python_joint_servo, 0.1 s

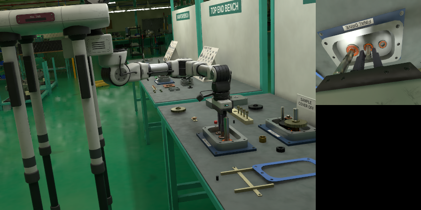R joints -24 87 90 110 93 92 94, 644 -240 881, 0 0 -100, 0 100 0, 22. Torso joints 636. Base. Camera 219 -1480 1309, 13 96 -23, 98 -15 -9
arm.servo_j([-0.425, 1.513, 1.562, 1.922, 1.621, 1.601, 1.646])
arm.gripper.move(0.022)
torso.move(0.636)
base.move(0.000, 0.000, 0.000)

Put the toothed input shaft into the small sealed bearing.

arm.servo_j([-0.424, 1.532, 1.538, 1.924, 1.595, 1.617, 1.644])
